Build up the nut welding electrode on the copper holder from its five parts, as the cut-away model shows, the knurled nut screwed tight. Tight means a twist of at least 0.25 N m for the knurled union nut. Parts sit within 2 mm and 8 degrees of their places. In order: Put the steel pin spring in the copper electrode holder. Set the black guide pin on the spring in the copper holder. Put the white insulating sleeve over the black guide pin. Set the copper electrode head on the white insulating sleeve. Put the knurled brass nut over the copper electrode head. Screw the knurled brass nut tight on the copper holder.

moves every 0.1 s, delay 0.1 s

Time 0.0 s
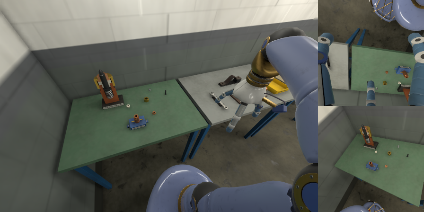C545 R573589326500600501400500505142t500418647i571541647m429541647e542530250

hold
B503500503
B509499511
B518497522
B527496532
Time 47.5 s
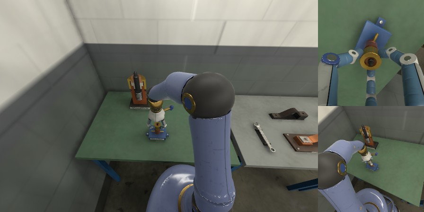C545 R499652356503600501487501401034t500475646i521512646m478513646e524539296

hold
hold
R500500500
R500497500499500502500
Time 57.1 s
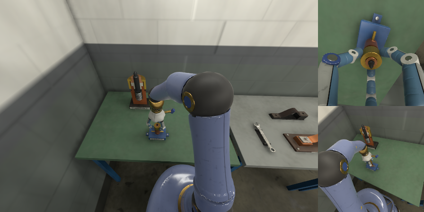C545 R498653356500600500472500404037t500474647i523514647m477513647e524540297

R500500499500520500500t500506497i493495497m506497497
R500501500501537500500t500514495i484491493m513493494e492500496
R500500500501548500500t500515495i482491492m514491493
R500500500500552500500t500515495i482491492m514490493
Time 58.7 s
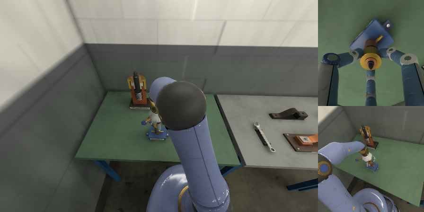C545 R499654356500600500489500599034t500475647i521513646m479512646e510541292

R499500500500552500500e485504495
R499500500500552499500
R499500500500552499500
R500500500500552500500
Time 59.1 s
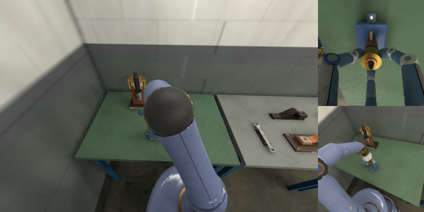C545 R499654356500600500563500578034t500476646i521513646m478513646e504543290

R500500500500552500500
R499500500500553499500e482508494
R499500500500552499500
R500500500500552499500
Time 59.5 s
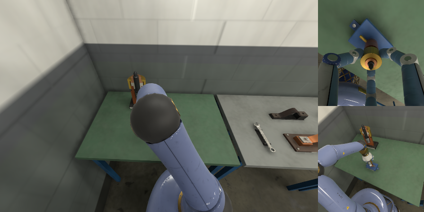C545 R499654356500600500600500509034t500476646i521514647m479513646e498546288

R500500500500552499500i480485489
R500500500500552499500e480512494
R500500500500550499500t500512495i485490493m514490493
R500500500500541500500t500504499i495497499m504497499
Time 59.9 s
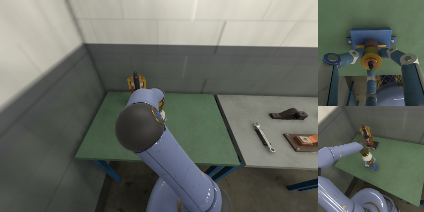C545 R499654356500600500577500436034t500476646i522513647m479513646e490550286

R500501500500528500500t500499500i500501500m499500500
R500501500500514500500t500499500i500501500m498500500
Rt500498500i501501500m498500500
Rt500498500m498501500
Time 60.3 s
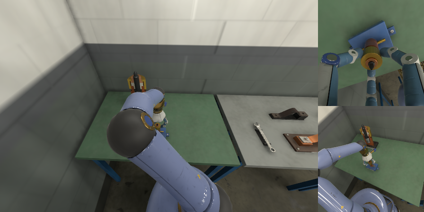C545 R499654356500600500550500413038t500474647i524515647m477514647e486553285

Rt500495500i504502499m496502500
hold
hold
R500499500500489500500i501500500
R500499500500477500500
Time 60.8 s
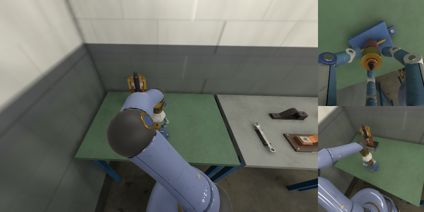C545 R499654356500600500550500413046t500469647i527516646m473516647e486553285

R501500500500464500500
R500500500500453500500
R500499500500448501500e516490504
R500499500500448501500
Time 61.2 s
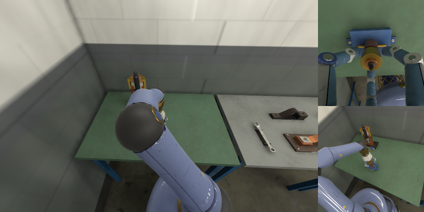C545 R499654356500600500586500450047t500469647i527516647m473516647e491549286

R500500499500448500500
R500499500500448500500
R500499500500448501500
R500499500500448501500
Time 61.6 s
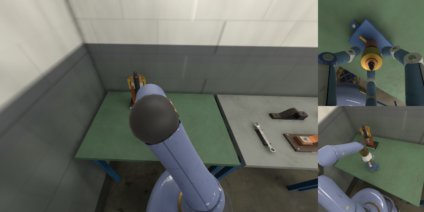C545 R498654356500600500596500526047t500469647i527516647m473516647e498545288

R501499500500448500500
R500500500500448500500
R500500500499448500500e511497505
R500499500499448501500
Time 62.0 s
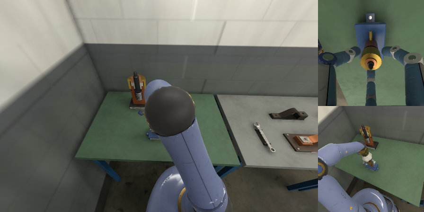C545 R498654356500600500549500587047t500469647i527516647m473516647e505543290

R500499500500448501500
R501500500500448500500
R500500500500448500500
R500500500500448500500
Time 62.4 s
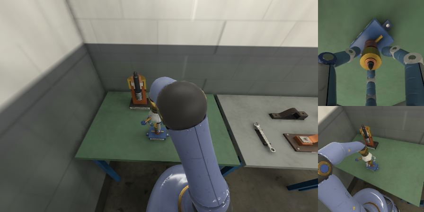C545 R498654356500600500472500596047t500469647i527516647m473516647e511541292

R501500500500448500500e507499503
R500499500499448500500
R500499500499448500500
R501500500500448501500
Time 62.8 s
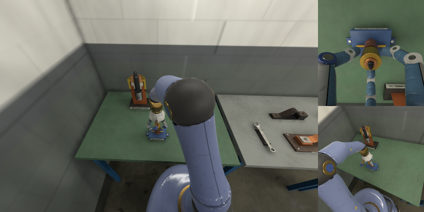C545 R498654356500600500412500547047t500469647i527516647m473516647e515541294

R500500500500448501500
R499500500500448500500
R500500500500448500500
R501499500500448500500t500503500i498498500m503498500
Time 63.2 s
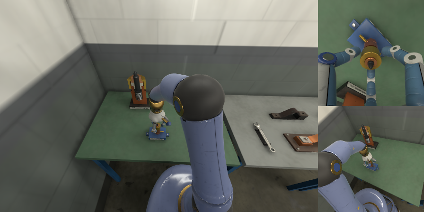C545 R498654356500600500405500470047t500469647i527516647m473516647e519540295

R501499500500448500500t500505500i496497500m505497500
R500500500500450500500t500505500e505500503
R500500500500459500500t500505500i496498500m505497500
R500500499500473500500t500505500i496498500m502499500
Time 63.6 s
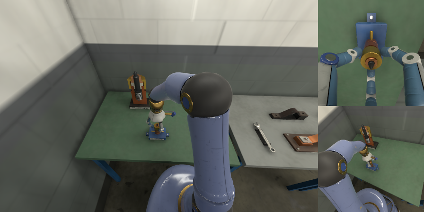C545 R499654356500600500454500411039t500473647i524514647m477514647e523540297

R500500499500496500500t500504498i496497498m505498498
R500500500500517500500t500510496i489492495m512494495
R500500500500535500500t500516493i482488491m520489490
R500500500500548500500t500517493i480488490m520488490
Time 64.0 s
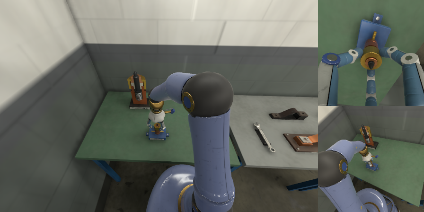C545 R499654356500600500464500407035t500474647i523513646m479513647e523540297

R500500500500552500500i480489490m519488490
R500499499500552500500m518488490
R500499499500552500500e489501495
R500500499500553500500
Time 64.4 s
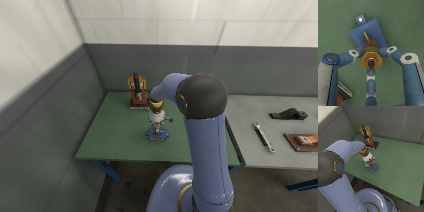C545 R498654356500600500406500465034t500475647i522513646m479512646e519540295

R500500499500552500500
R500500499500552500500
R499500499500553500500
R499500499500552499500
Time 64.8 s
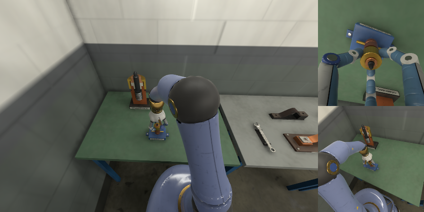C545 R499654356500600500406500534034t500475647i522513646m479512646e516540294

R499500500500552499500e487502495
R499500500500552500500
R499500499500552500500
R499500500500553500500i483488491
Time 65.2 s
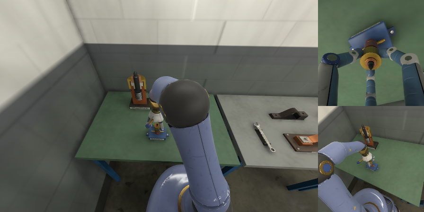C545 R499654356500600500458500591034t500475647i521513646m479512646e511541293

R499500500500553500500e486503494
R499500500501552500500
R499500500500552499500
R499500500500552499500
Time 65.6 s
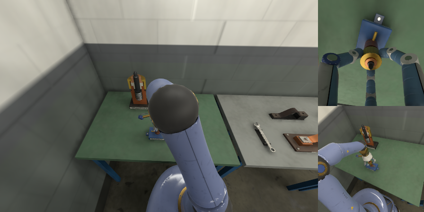C545 R499654356500600500536500593034t500475647i522513646m479512646e506543290

R499500500500552499500
R499500500501552500500
R499500500501552500500e482507494
R499500500500552499500
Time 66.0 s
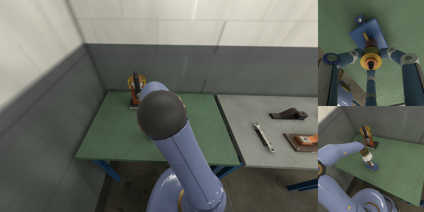C545 R499654356500600500592500540034t500475646i522513646m479512646e500545289

R499500501500553499500
R500500501500552500500
R500500501500552500500
R500500501500551499500t500512495i486490493m514490493
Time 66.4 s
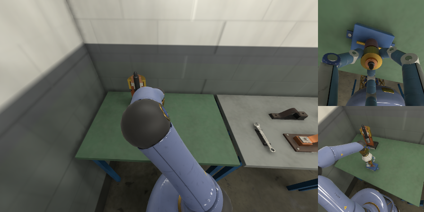C545 R499654356500600500593500463034t500475646i522513646m479513646e492549287

R500500501500541499500t500504498i495496498m505497498e483513495
R500500500500530500500t500499500i501500500m499500500
R500500500500516500500t500499500i501501500m499501500
Rt500498500i501501500m498500500
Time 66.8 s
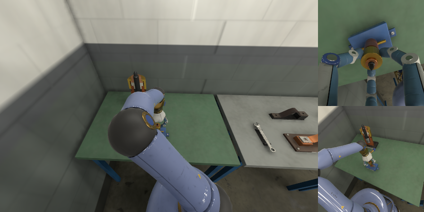C545 R499654356500600500553500415036t500474646i524513646m479514647e486553285

Rt500498500i501501500m498500500
Rt500495500i503502500m495502500
Rt500496500i503502500m496502500
Ri502501500
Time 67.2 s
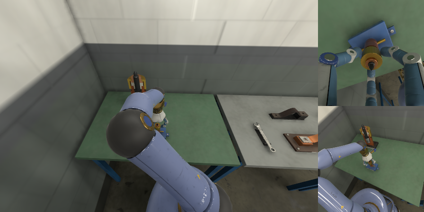C545 R499654356500600500550500413044t500470647i526515646m475515647e485553284

R500500500500498500500
R500500500500489500500
R500500500500478500500
R501500500500464500500
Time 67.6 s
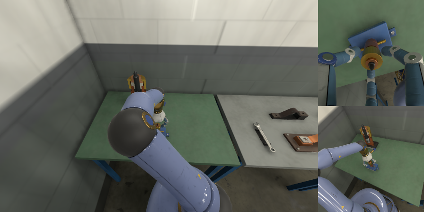C545 R498654356500600500560500420047t500469647i527515646m473516647e486553285

R500499500500453500500
R500499500500449501500
R500499500500448501500
R501500500500448500500e515492505
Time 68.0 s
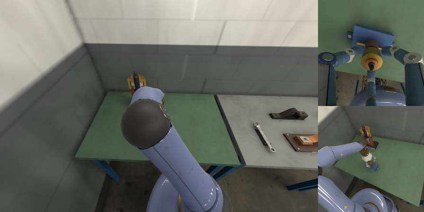C545 R499654356500600500597500477047t500469647i527515646m473516647e493548287

R500500500500448500500
R500499500500448501500
R501499500500448501500
R500499500500448500500
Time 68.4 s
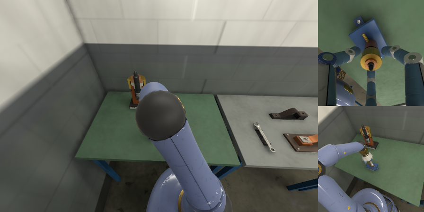C545 R499654356500600500585500553047t500469647i527515646m473516647e500545289

R499500500500448500500
R500500500499448500500e510497505
R501499500499448501500
R500499500500448501500
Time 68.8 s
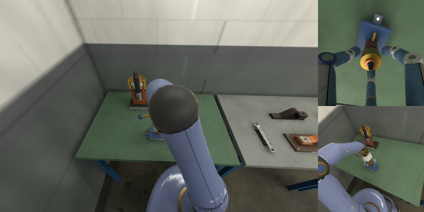C545 R499654356500600500521500598047t500469647i527515646m473516647e506543291

R501500500500448500500
R500500500500448500500
R500500500500448500500
R501500500499448500500
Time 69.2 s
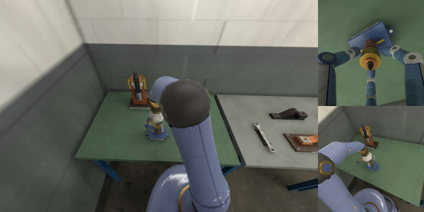C545 R499654356500600500437500577047t500469647i527515646m473516647e513541293

R500499500499448500500e507499503
R500499500500448501500
R500500499500448501500
R500500500500448500500
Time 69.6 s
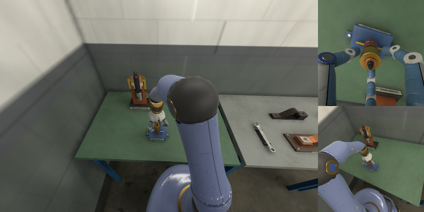C545 R499654356500600500402500519047t500469647i527515646m473516647e516540294

R500500500500448500500
R500499500500448500500
R500499500500448500500t500503500i498499500m503498500
R500500500499447500500t500505500i496498500m504497500
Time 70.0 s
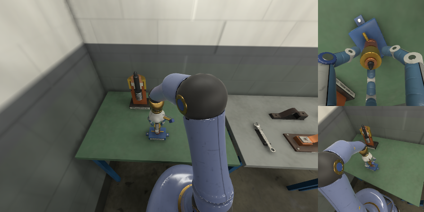C545 R498654356500600500418500443047t500469647i527515646m473516647e521540296

R500500500499449500500t500505500i496498500m504497500e506500503
R500500500500459500500t500505500i496498500m505497500
R500500499500473500500t500505500i496498500m505497500
R500500500500496500500t500501500i499499500m501499500
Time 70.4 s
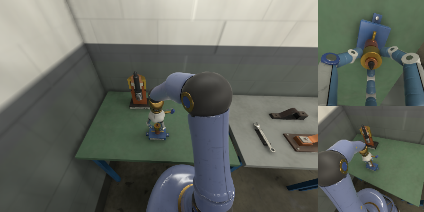C545 R498654356500600500472500404037t500473647i524514647m477513647e523540297

R500500500500518500500t500507497i492495497m509496496
R500500500500536500500t500512495i486491493m516491492
R500500500500547500500t500513494i484492492m515490492
R500500499501551500500
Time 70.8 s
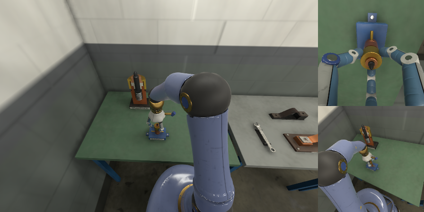C545 R498654356500600499441500419035t500475646i523512646m479513646e523540297

R500500499501552500500t500514494i483492492m516489492
R500499500500553500500t500516493i481491491m518488490e488501495
R500499500500552500500m519488490
R500499500500552500500
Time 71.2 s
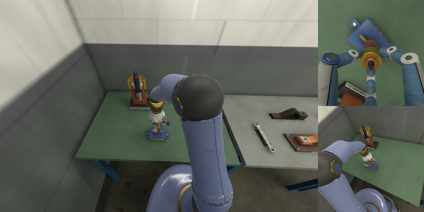C545 R499654356500600500401500485034t500475646i522512646m479512646e519540295

R500499499500552500500
R500499499500552500500
R499499499500552500500
R499500500500552500500
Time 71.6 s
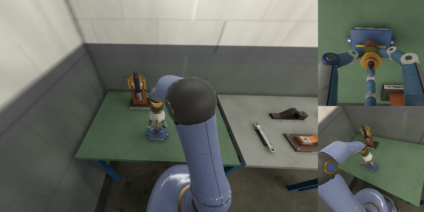C545 R499654356500600500420500560034t500475646i522512646m479512646e515541294

R499500500500552499500e486502495
R499499499500553499500
R499500500500552500500
R499500500500552500500
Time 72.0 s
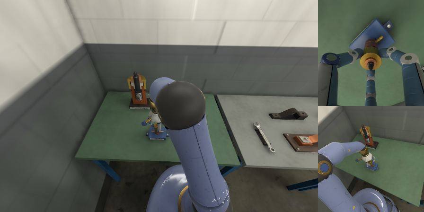C545 R499654356500600500487500599034t500475646i522512646m478512646e510542292

R499500500500552500500
R499500500500553500500e485505494
R499500500500552499500
R499500500500552499500
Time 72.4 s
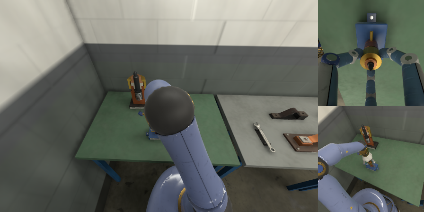C545 R499654356500600500562501578034t500475646i521513646m478512646e504543290

R499500500501552500500
R500500500500552500500m520487489
R500500500500552499500e481509495
R499500500500553499500
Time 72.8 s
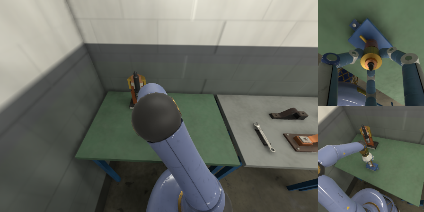C545 R499654356500600500599500511034t500475646i522513646m478512646e498546288

R499500500500553500500
R500500500500552500500
R500500500500550499500t500511496i486492494m515490493
R500500500500541499500t500504499i495497498m505497498e483512496
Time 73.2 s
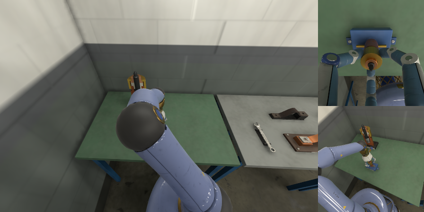C545 R499654356500600500578500437034t500476646i522513646m478512646e491550286

R500500500500530500500t500499500i500501500m499500500
R500500500500516500500i501501500m499501500
Rt500498500i501501500m498500500
Rt500498500i501501500m498501500
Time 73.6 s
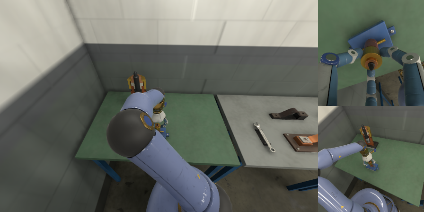C545 R499654356500600500549500413038t500474646i524513646m477514647e485553285

Rt500497500i502502500m497501500
hold
R500500500500498500500i501501500m497501500
R500500500500489500500t500498500m498501500
R500500500500478500500i501500500
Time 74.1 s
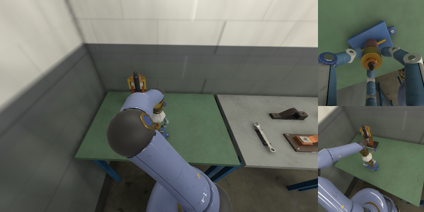C545 R499654356500600500553500415044t500471646i526515646m474515647e485553285

R501499500500464500500
R500499500500453501500
R500500500500449501500
R501500500500448500500e515491504
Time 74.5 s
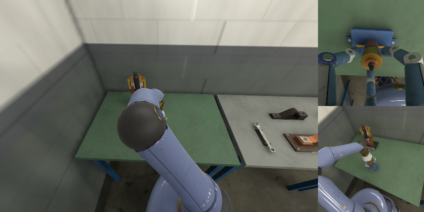C545 R498654356500600500591500458046t500469646i527515646m473515647e491549286

R500499500500449500500
R500499500500448501500
R501499500500448501500
R500500500500448501500
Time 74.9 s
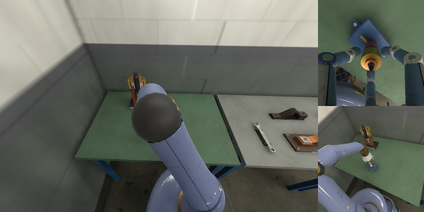C545 R499654356500600500594500535046t500469646i527515646m473515647e498546288

R500500500500448500500
R500499500500449500500
R500499500500449500500e511497504
R500500500500448501500
